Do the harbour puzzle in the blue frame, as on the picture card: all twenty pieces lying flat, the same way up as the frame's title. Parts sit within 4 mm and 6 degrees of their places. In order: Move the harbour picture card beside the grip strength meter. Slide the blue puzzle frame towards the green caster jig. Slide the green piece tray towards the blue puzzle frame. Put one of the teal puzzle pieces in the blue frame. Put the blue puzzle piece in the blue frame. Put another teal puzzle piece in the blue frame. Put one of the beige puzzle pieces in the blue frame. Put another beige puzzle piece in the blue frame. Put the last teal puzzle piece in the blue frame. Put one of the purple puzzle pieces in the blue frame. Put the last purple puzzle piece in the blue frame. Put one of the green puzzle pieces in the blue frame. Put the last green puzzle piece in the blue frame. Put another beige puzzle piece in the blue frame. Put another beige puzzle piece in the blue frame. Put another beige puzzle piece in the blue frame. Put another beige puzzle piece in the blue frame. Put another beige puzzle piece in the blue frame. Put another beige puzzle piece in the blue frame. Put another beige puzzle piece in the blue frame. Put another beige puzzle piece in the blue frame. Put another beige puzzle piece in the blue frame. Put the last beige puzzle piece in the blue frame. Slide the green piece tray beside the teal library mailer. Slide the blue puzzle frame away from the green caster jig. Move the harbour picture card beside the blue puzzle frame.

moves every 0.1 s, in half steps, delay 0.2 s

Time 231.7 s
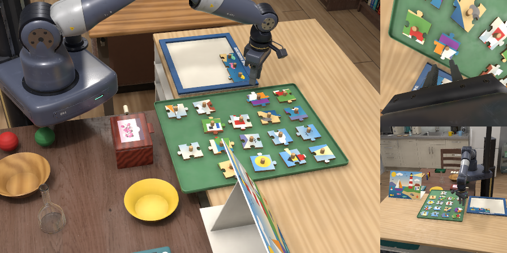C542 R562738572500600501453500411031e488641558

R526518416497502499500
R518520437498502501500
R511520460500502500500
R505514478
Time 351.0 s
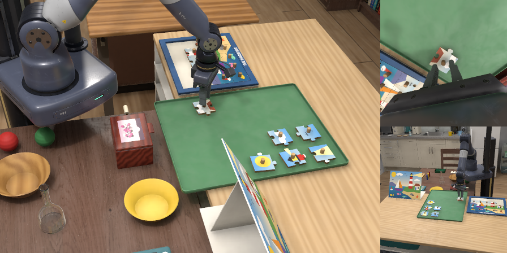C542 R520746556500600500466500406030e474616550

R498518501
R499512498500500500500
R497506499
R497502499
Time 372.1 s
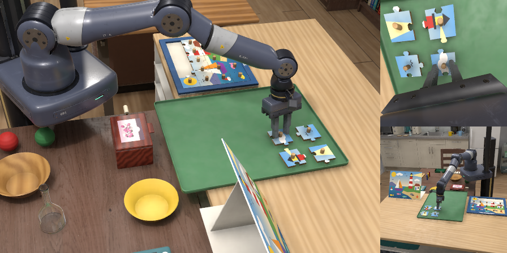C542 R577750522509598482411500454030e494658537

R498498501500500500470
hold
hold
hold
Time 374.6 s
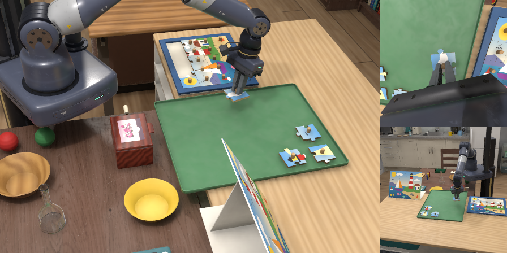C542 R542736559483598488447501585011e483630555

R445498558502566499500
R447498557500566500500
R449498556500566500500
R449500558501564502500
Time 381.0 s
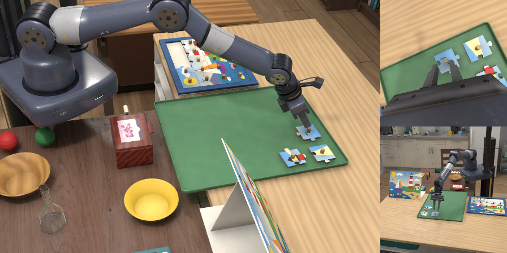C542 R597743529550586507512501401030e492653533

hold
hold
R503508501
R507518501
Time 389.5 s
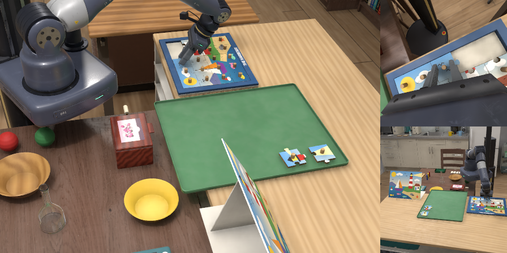C542 R500747616448586496493500600030e476640586

R521462464500482500500
R533474446500470500500
R548484426501458497500
R558488410500450496500
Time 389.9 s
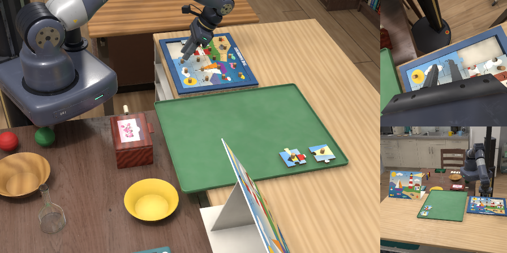C542 R505739609450586490479500598030e476635582

R565492401500444496500
R569496396500442496500
R568498397501442497500
R568498399503442497500
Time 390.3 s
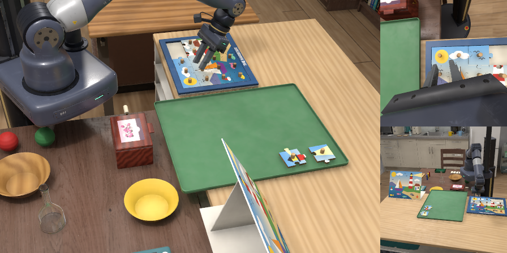C542 R517737590459587474447500585030e478635578

R569500401503442497500
R570500403503442497500
R571500400503442497500
R570498403503442497500
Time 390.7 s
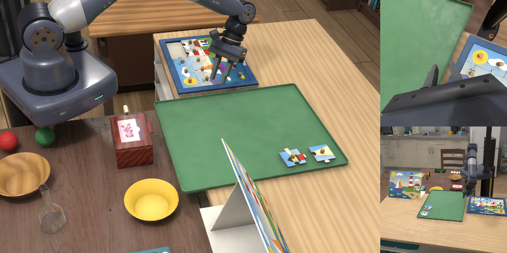C542 R534737566477589461413499550030e482635567

R570498403503442497500
R571500404503442497500
R571500404503442497500
R571500404504442498500
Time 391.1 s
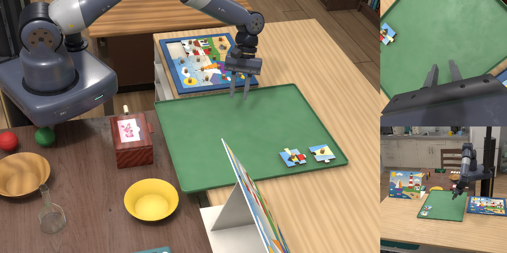C542 R547737547493590457401499514030e484634560

R570502407504442498500
R572504406504442498500
R569506410504442498500
R570508407504442500500
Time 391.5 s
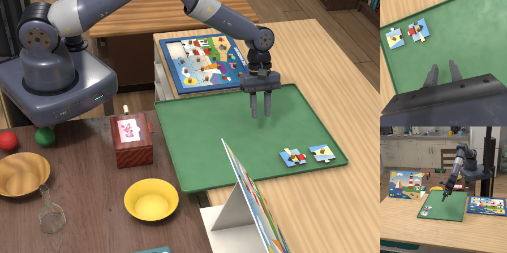C542 R565738524513592462406499465030e487636544

R563512417503448501500
R552518430502456499500
R539520450501466497500
R525518467501478497500
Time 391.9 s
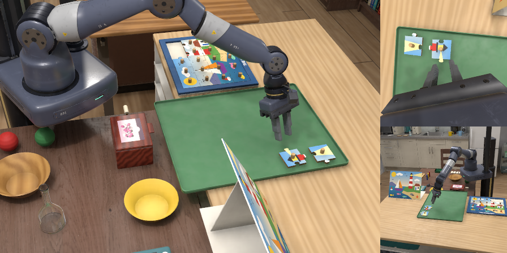C542 R577740507524593471424499435030e489642534

R512514483502488499500
hold
hold
R498498501
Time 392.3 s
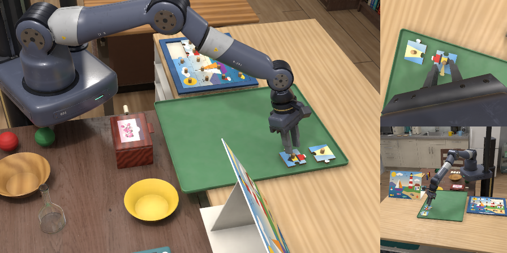C542 R582744500528593476435500424030e491650527

hold
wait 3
R496496502
R495496502
hold
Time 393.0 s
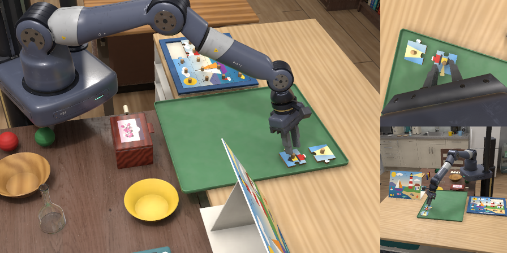C542 R582744500528593476434500425030e491651527

hold
hold
R500508496
R503520492
R504522494
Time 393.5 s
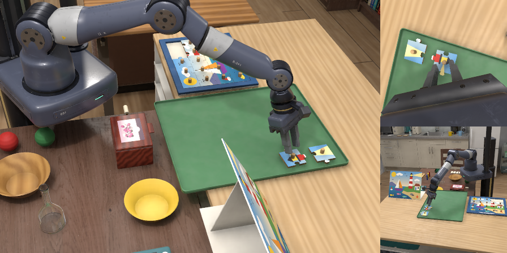C542 R582744501528593476434500425030e491650527

R503516497
R501510497
R501506497
R499502498
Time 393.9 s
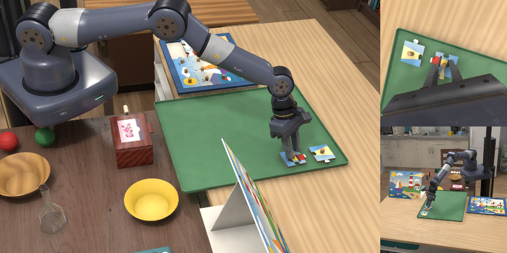C542 R583749499528593476434500424030e492655527

hold
hold
hold
R497498499500500500470
hold
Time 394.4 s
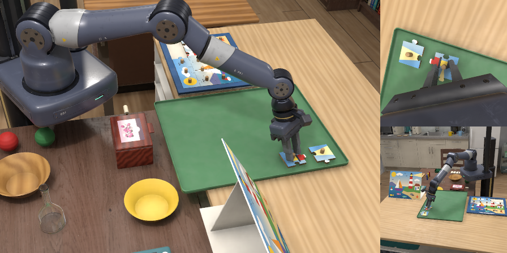C542 R583750499528593476434500425030e492656526

hold
hold
hold
hold
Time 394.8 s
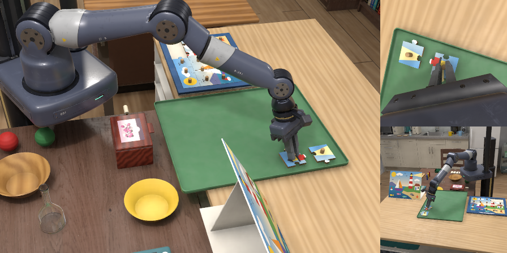C542 R583750499528593476434500425011e492657526

R498488501
R498474501
R493458508
R486448517
R475450533
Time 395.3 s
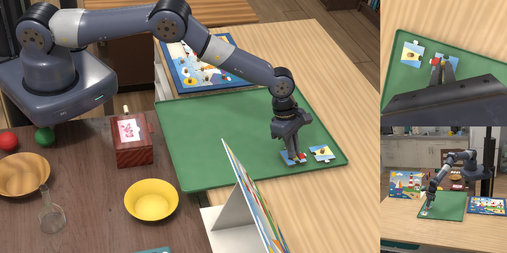C542 R584747499528593476434500425011e492655526

R462462552
R449476571500502500500
R438484587
R432488597
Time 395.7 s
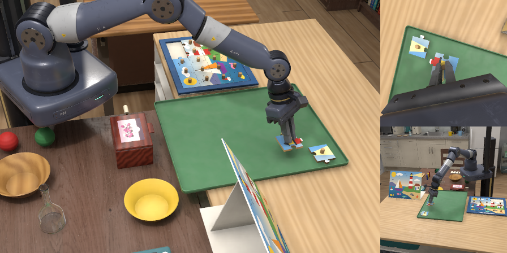C542 R579738506528593476434500424011e489641530

R429492600500502500500
R431496599
R429496600501502502500
R429498600501504502500
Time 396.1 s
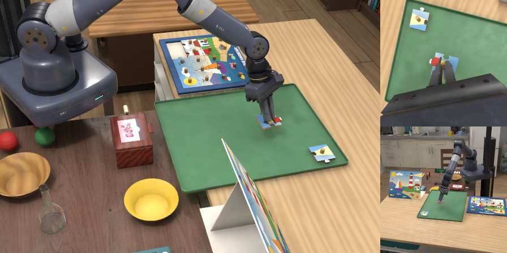C542 R563736530529592475433501426011e481625545

R431498599
R431498599
R430498597501502502500
R431498599
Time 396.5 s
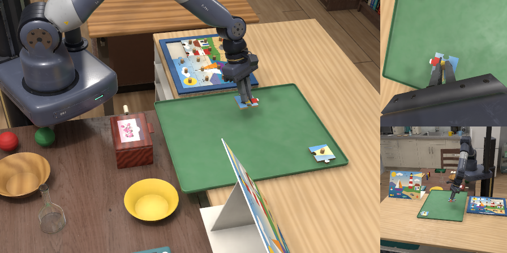C542 R549735552528593474432500427011e474618557

R433500598500502500500
R432500597500502500500
R432500597
R433500598501502502500
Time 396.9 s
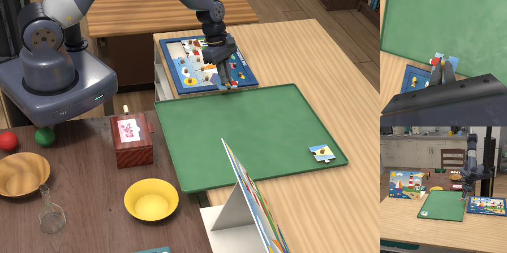C542 R536735571528593474431500428011e469615567

R433500598
R431502599500502500500
R430504597
R433506598501502502500
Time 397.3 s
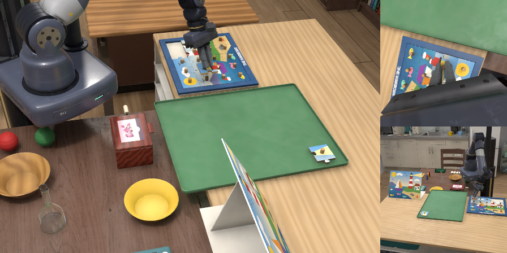C542 R521735593527593474430500428011e461614580

R434508598
R437514590501502502500
R448518574
R460520553
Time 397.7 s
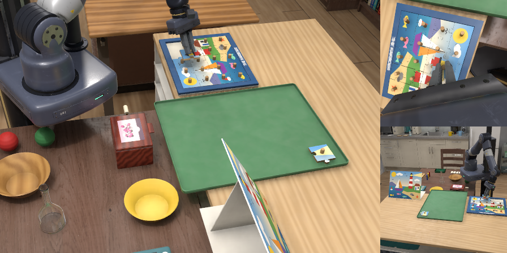C542 R505737618526593473429500430011e452618596

R477518532502500499500
R489512514
R494506507
R496502502
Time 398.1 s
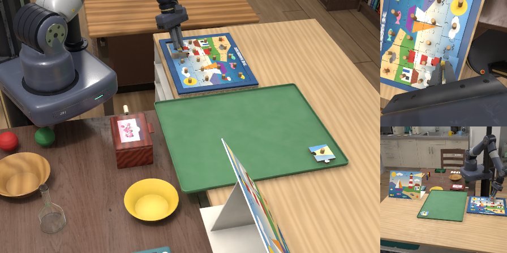C542 R498742629526593473428500430011e449622601

hold
R499500498
hold
hold
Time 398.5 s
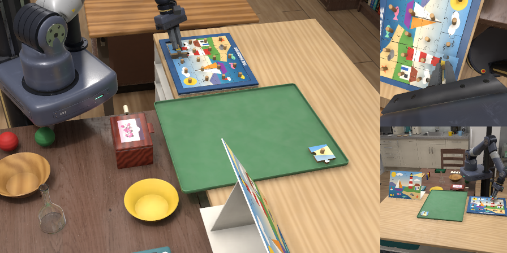C542 R497742630526593473429500430011e449622602

hold
hold
R503500497
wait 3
R502502499500502500500
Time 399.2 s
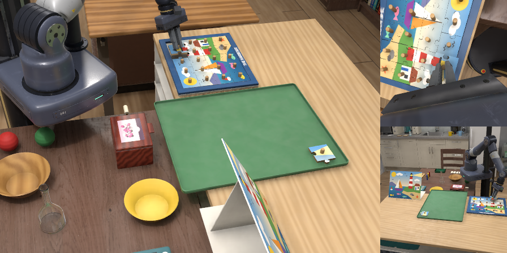C542 R498743629526593473429500430011e449623602

R505508502
R503512503
R500512500
R499510498
R499510498
